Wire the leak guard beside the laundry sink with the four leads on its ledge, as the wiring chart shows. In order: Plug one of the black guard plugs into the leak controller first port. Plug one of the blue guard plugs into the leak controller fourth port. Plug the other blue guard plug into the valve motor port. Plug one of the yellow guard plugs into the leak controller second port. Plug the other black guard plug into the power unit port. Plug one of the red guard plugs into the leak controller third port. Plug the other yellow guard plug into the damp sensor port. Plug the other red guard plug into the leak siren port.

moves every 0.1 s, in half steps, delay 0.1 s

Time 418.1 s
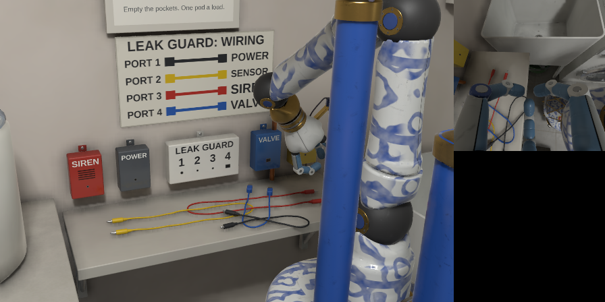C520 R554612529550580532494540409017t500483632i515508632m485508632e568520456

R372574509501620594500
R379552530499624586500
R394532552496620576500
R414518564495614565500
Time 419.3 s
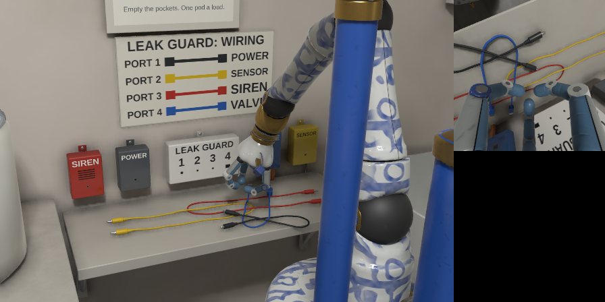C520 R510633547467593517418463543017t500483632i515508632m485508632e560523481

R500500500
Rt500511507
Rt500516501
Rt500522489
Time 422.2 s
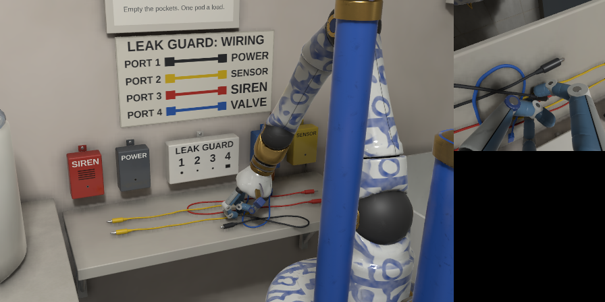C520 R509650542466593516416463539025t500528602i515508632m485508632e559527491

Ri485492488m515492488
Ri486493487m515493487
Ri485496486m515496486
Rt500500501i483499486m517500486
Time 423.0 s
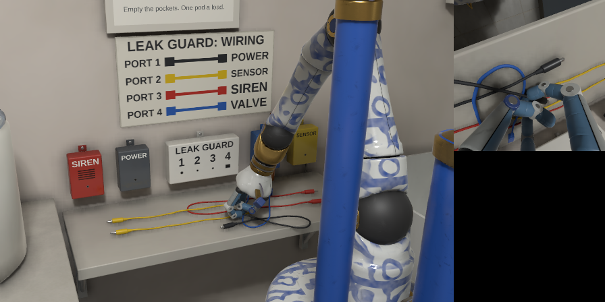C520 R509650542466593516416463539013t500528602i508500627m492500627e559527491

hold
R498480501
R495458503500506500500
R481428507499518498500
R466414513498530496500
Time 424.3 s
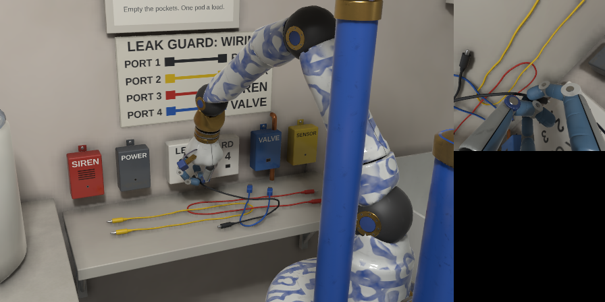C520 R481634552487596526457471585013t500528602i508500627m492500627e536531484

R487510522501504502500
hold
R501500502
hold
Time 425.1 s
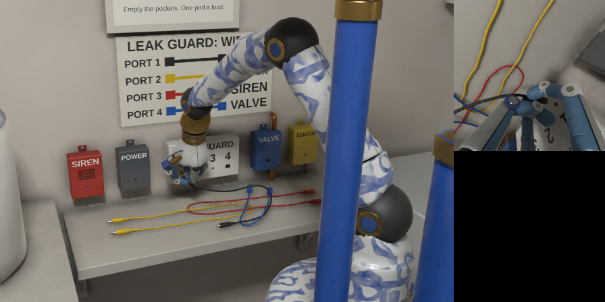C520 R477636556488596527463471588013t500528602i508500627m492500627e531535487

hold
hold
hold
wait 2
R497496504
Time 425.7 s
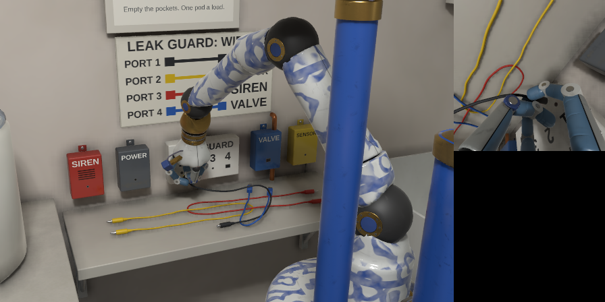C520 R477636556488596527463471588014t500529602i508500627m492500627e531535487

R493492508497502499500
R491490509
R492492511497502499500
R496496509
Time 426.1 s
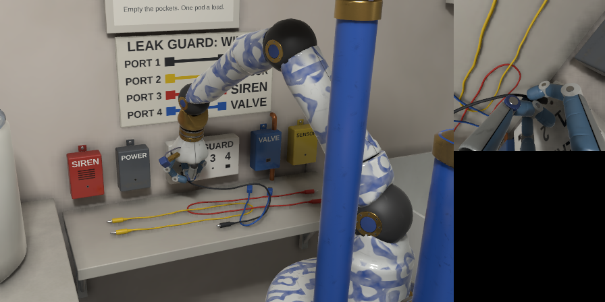C520 R475635558489596526463472589013t500528602i508500627m492500627e530536488

R498502510
R500504509
R502504508
R499502507
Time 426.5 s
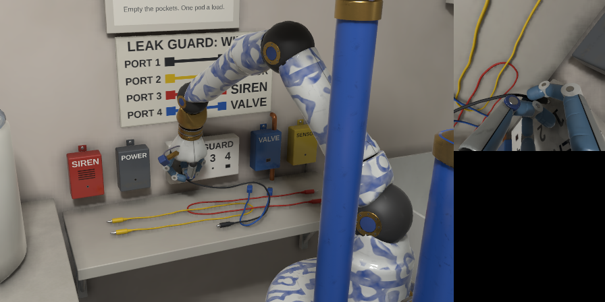C520 R475635560489596525463473589014t500529602i508500627m492500627e529537490

R497500508
R495498512
R494498514
R493500517
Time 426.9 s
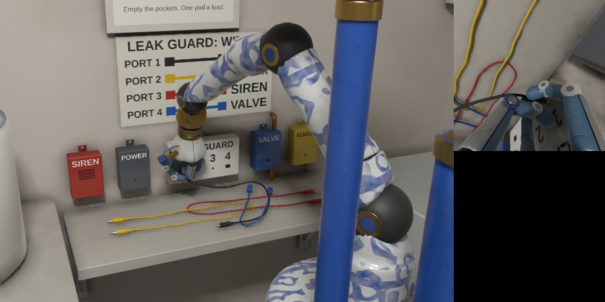C520 R474635561489596525463473589014t500529602i508499626m492499626e529538491

R495500521
R494500523
R494502523
hold
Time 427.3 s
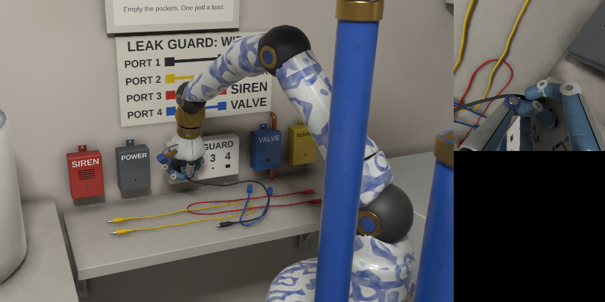C520 R474635563489596525463473589014t500528601i509497625m492497624e528539492

R495502516t500499495
R497504515t500498496
R496504511t500498496
R499500503t500499498
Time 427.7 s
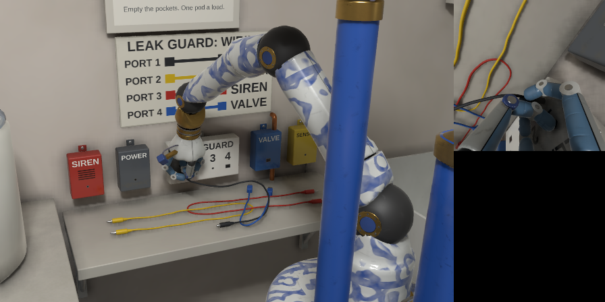C520 R473636564489596526463472589014t500526597i509495623m492495623e528539493

R500496496t500502503
R502494490t500503505
R504496489
hold
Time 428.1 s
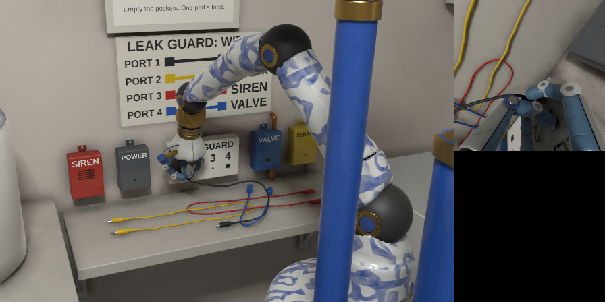C520 R474635562489596526464472589013t500528601i508499626m492499626e528538492

hold
R501498497
hold
R499498498t500489514i501504507m499504507
R498498501t500462530i506508508m494508508
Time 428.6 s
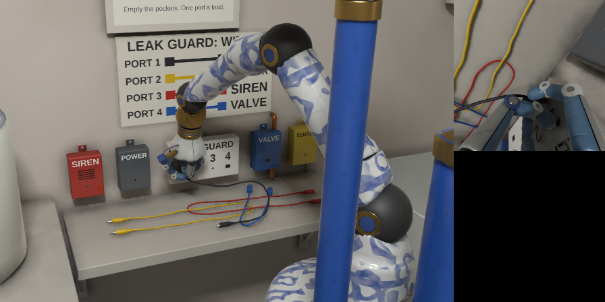C520 R474635562489596525464473589013t500528602i508501627m492501627e529538491

R498496505t500459527i509510507m491510507
R498496505i508509504m492510504
R498496501t500481507i504504500m495506501
R502490495t500487505i500499498m500500498
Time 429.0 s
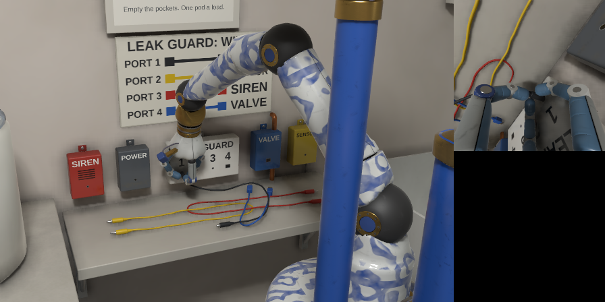C520 R474634562489596525464473589018t500489630i516511635m483511635e529538491

R507484492t500490504i498497497m502497497
R522476491502504499500t500493503
R542474494503508501500t500498501
R573480510505514502500t500504499i499500500m501499500
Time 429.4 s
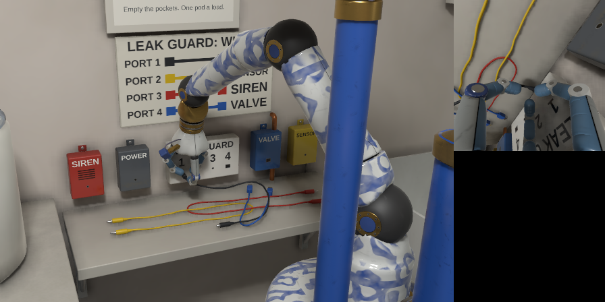C520 R477630561490596526465472589023t500477635i515509632m484509633e530536489

R599490528505520502500t500506498
R611498538507524501500
R610502541507524501500
R608512540507522501500t500501500
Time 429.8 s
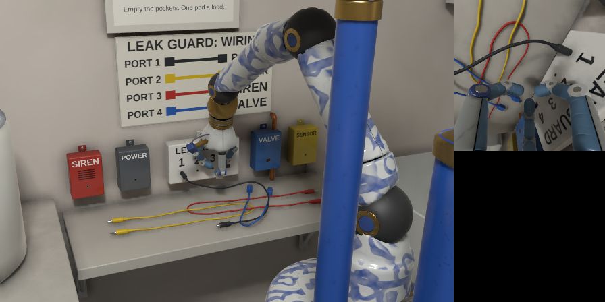C520 R497628567492594532479467592019t500482633i515509632m485509633e539531487

R602522538507520501500t500501500
R576528531506516499500
R548524523504510500500
R522516512502504499500
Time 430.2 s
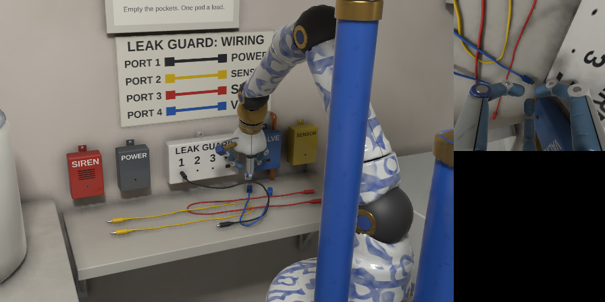C520 R515633575496593537491463592018t500483633i515509632m485509633e543530488

hold
hold
hold
Rt500505504
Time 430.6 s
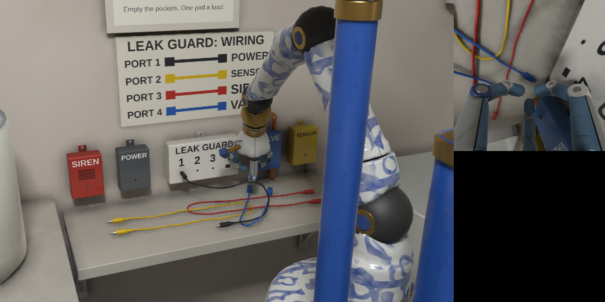C520 R517634576496593537491462592018t500483633i515509632m485509633e543530490

Rt500514503
Rt500520494
Rt500524484
Rt500523481
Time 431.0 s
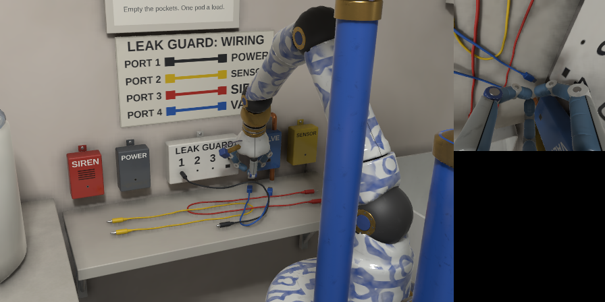C520 R517634576497593537491462592007t500500631i515509632m485509633e543530490

Rt500520479
Rt500516481
hold
hold
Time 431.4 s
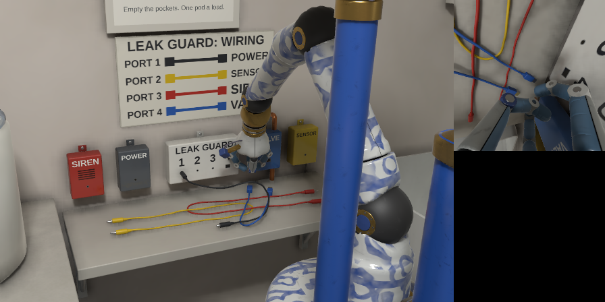C520 R517634576497593537491462592024t500526606i515509632m485509633e543530490

R501524502500502500500
R499550503500506500500
R496566502500508500500
R498564501500508500500
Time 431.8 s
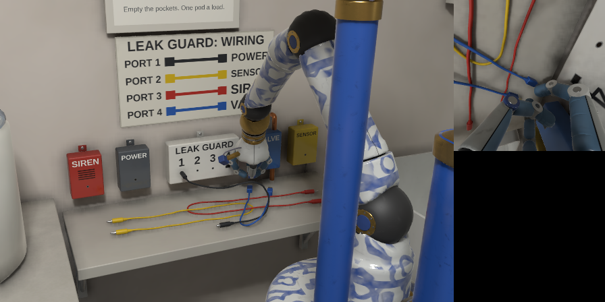C520 R516641576498593537494463593025t500528602i515509632m485509633e541532492

R502548499
R502530499
R500516500
R500508500t500500499
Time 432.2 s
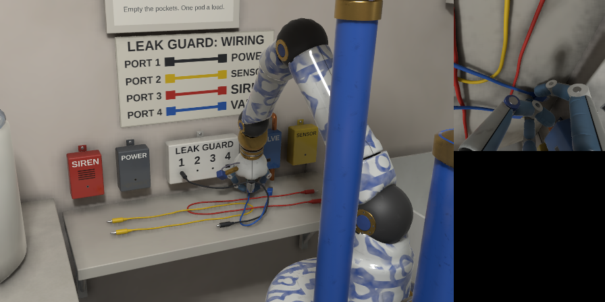C520 R516650576499593537496463593025t500528603i515509632m485509633e536536496

R500504500t500500498
Rt500500499
hold
hold
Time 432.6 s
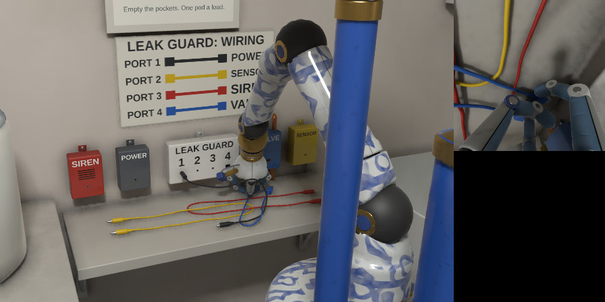C520 R516651576499593537496463593025t500528601i515509632m485509633e536537497

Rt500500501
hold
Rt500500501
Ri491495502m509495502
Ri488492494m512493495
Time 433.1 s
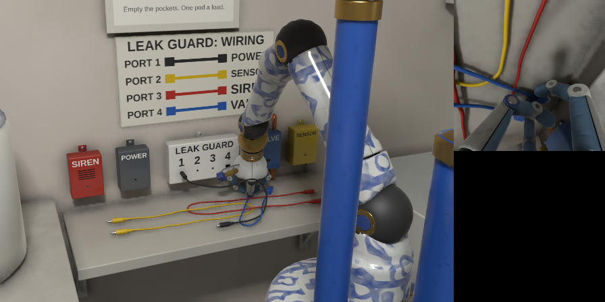C520 R516651576499593537496463593025t500528602i515509632m485509633e536537497

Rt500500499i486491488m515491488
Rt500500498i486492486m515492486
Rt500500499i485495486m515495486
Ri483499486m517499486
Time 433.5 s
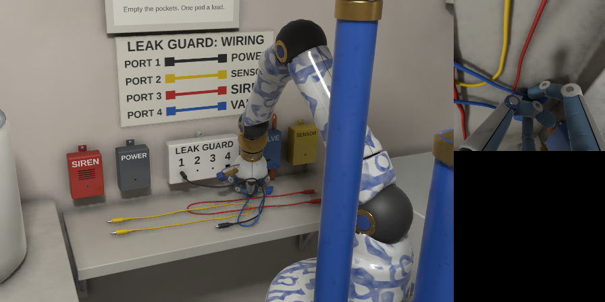C520 R516651576499593537496463593014t500528601i509500629m492500629e536537497

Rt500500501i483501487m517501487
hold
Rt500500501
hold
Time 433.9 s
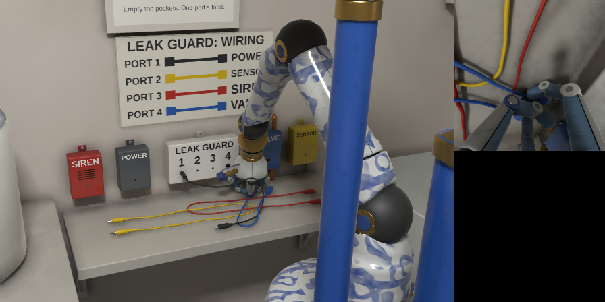C520 R516651576499593537496463593013t500528602i508500628m493500628e536537497

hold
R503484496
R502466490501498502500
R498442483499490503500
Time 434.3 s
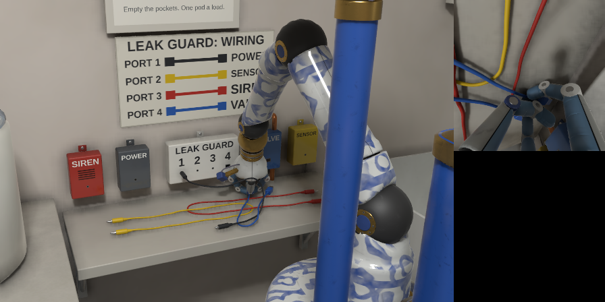C520 R516650576499593537496463593013t500528602i508500628m493500628e536536496

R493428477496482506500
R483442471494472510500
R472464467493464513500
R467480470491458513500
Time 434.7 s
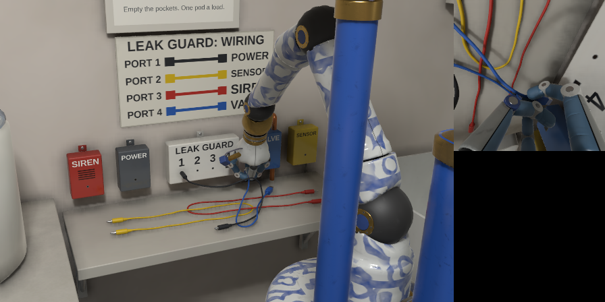C520 R515638571490593535487464592013t500528602i508501628m493500628e546529490

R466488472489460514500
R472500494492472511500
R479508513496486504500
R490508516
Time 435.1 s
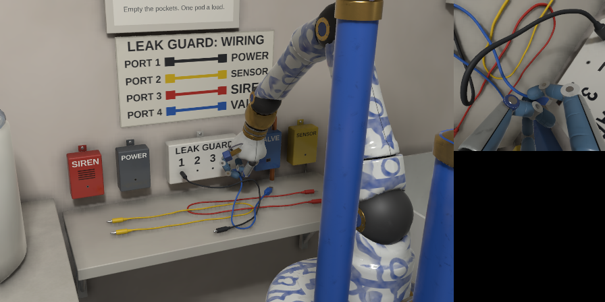C520 R508635566475593526467467588013t500528602i508501628m493500628e554528492

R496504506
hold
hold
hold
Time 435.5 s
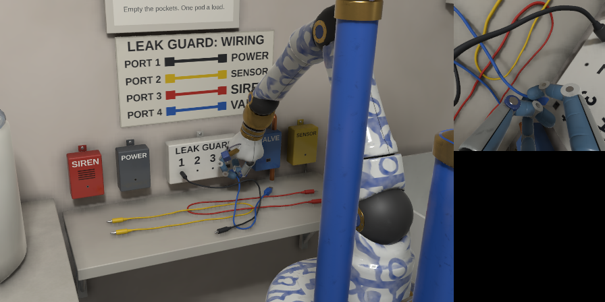C520 R506636568474593524465467588013t500528602i508501628m493500628e553530494

hold
hold
hold
R500494504
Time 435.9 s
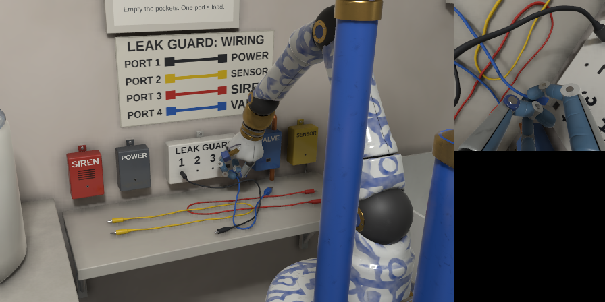C520 R506636568474593524465467588013t500528602i508501628m493500628e553530494

R497490508
R498488510498498501500
R497490508
R498494510
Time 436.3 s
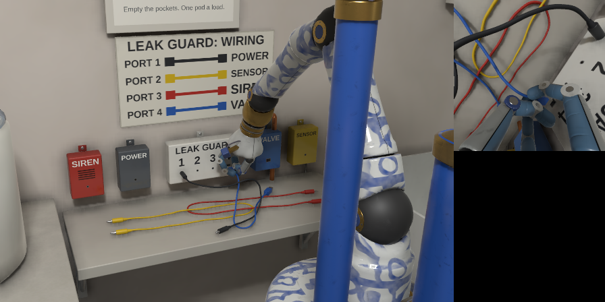C520 R506634570473593524464468588013t500528602i508501628m493500628e553530495

R498500510
R500504509
R500504509
R499502507
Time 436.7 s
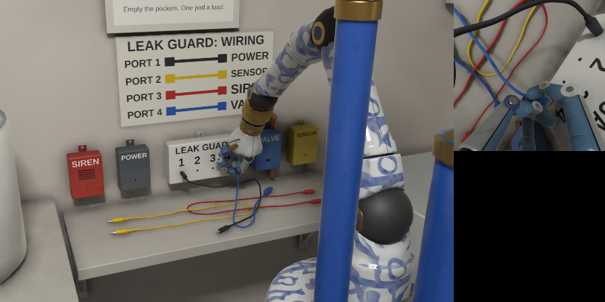C520 R506634571473593523464468588013t500528602i508501628m493500628e553530496

R497500508
R496498511
R494498514
R493498517
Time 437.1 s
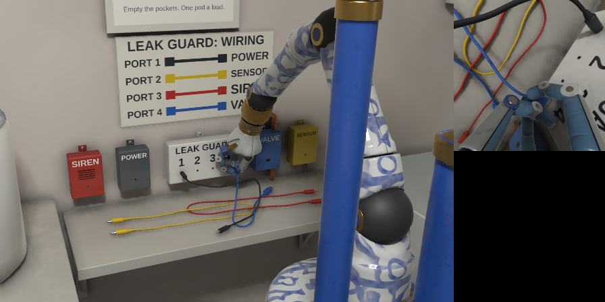C520 R505634573473593523464468588013t500528602i508500627m493500627e552531497

R493500517
R492500520
R491502522
R490502525
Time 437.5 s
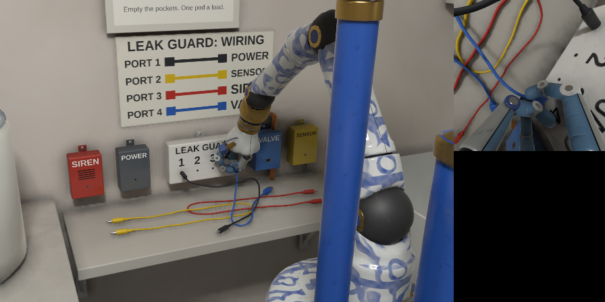C520 R504634575473593523464468588014t500528602i508497626m493497625e552532499

R491502522
hold
R494502519t500500499
R495504516t500499496
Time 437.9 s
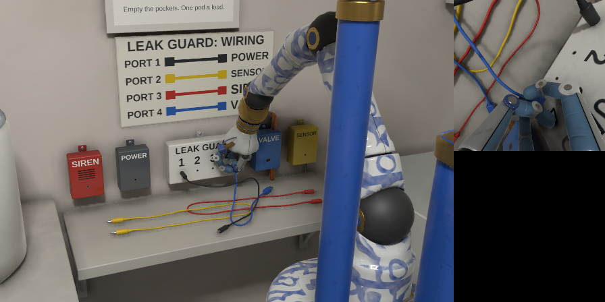C520 R504635576473593523464468588015t500528602i508495624m493494624e551533501

R495504512t500498495
R498500501t500499495
R503494492t500500499
R504494489t500501502
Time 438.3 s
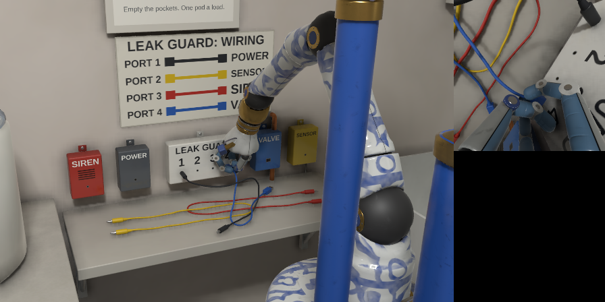C520 R504635576473593524464467587013t500526596i508496625m493495625e551533500

R504496491
hold
hold
hold
R500496500t500477526i503505506m496506506
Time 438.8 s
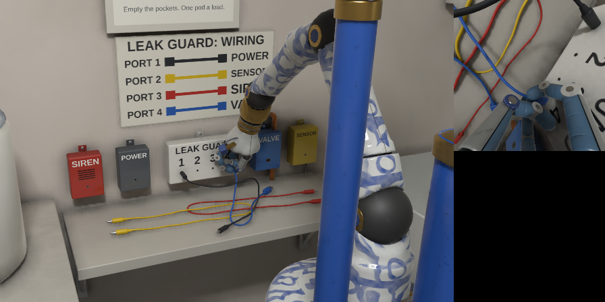C520 R504634575473593524464468588012t500527599i508500627m493500627e552532499

R498496501t500461532i509509507m490510507
R498494501t500460526i513513506m485514506
R498494501t500473512i512513503m487514504
R501488497t500478508i506507500m493510501
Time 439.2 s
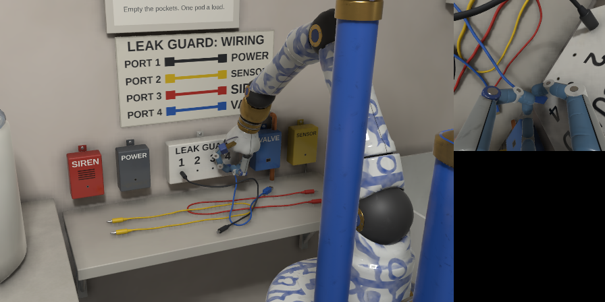C520 R504633574473593524464468588010t500495627i516508634m484506633e552532498

R504484491500502500500t500482506i500499499m501500499
R513480482502510499500t500486503i497496498m504496498
R520480481502520499500
R529484487503538496500t500505499m502497499
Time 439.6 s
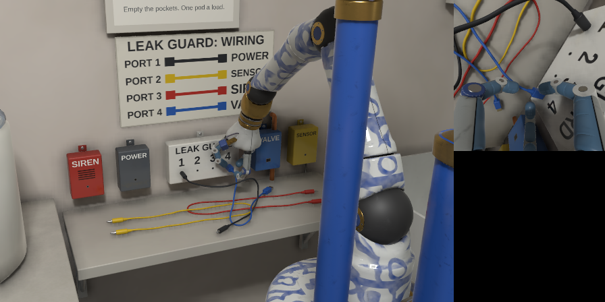C520 R505630573474593525467467588034t500472635i520512633m480513634e553530495

R534492496504550494500t500509499
R536496500504556491500t500508498
R536498500504558489500
R538500499504560489500
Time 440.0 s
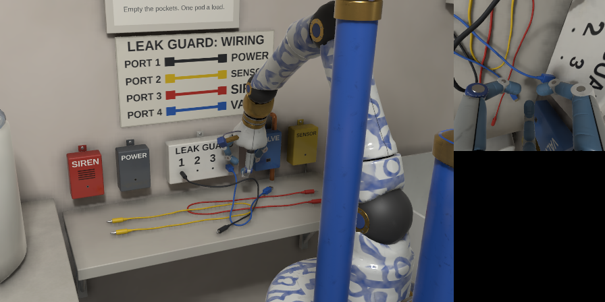C520 R512628572486593533495466594027t500478633i518511632m482510633e550527488

R538502501504560489500
R539510502501560488500
R537518506499558489500
R530526510500546491500e451526514
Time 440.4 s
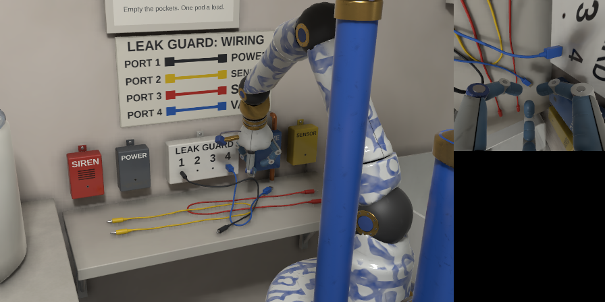C520 R521629572508593535532464588026t500479632i518511632m482510633e543529485

R522528509501530493500e460524514
R511518504500514496500e478516509
Re491506505
R500500500
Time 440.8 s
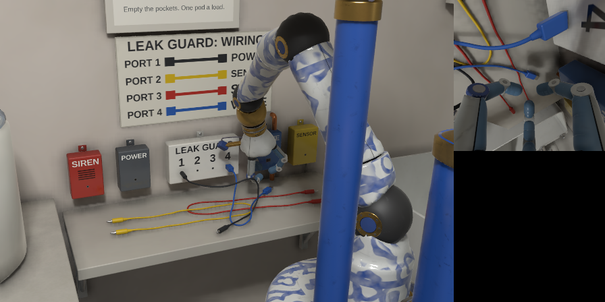C520 R526634573520593532550463578026t500479632i518511632m482510633e535533488

R500500500500500500500
Rt500508503
Rt500514504
Rt500520496
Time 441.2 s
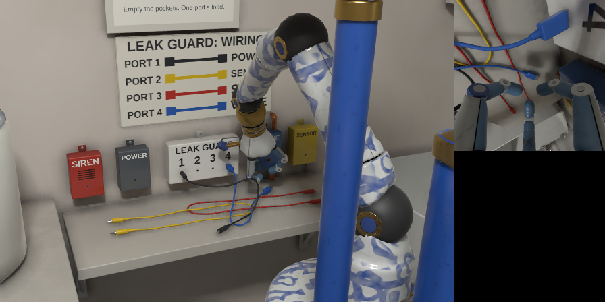C520 R526634573520593531550463578025t500481633i518511632m482510633e535533488

Rt500524484
Rt500523483
Rt500521480
Rt500518481
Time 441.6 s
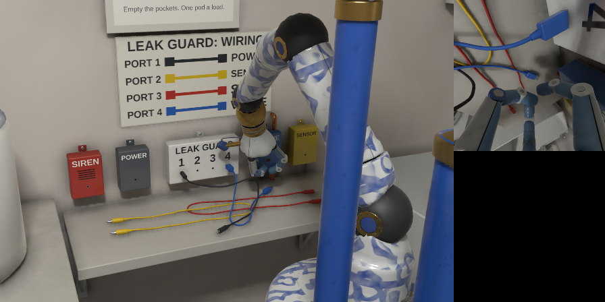C520 R526634573520593532550463578018t500509622i518511632m482510633e535533488

Rt500512485
hold
hold
R505518511500494500500
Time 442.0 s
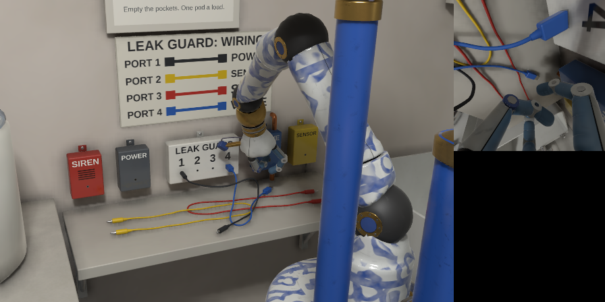C520 R526634573520593532550463578030t500527603i518511632m482510633e535533488

R508538521500486500500t500501500
R508554521500486500500
R505558513500490500500t500500501
R503554505
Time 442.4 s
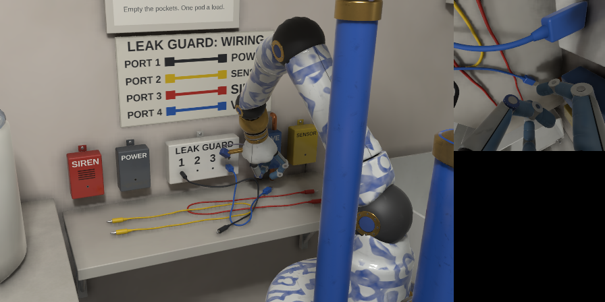C520 R527641576518593533545463581031t500529602i518511632m482510633e534536492

R500544500
R496524493
R491508487
R488500486
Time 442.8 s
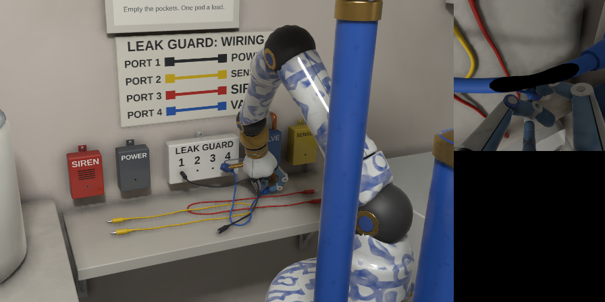C520 R527650577518593533543463582031t500528603i518511632m482510633e531539496

R491500487
R497502495
R501504502
hold
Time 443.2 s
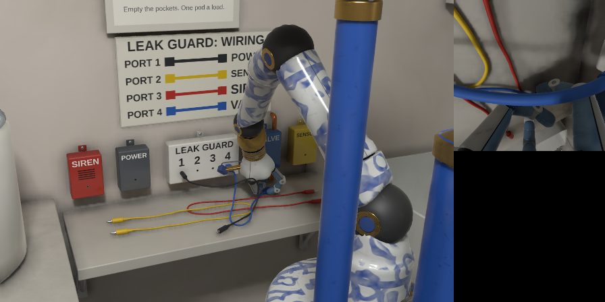C520 R525651574518593533543462582031t500528603i518511632m482510633e530539494

hold
R502500499
hold
Ri491495502m509495502
